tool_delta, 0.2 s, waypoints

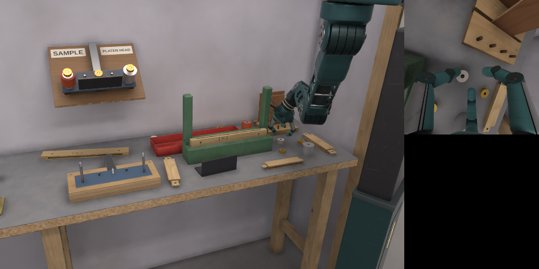R 393 681 1533, 12 90 42, 96 -21 19, 49, tips 0 -33 152, 28 16 152, -28 16 152. Base. Camera 745, 1 42 91, 100 -2 0

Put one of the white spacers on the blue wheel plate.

R498498504499500501501t500500500i500500500m500500500 B500500500
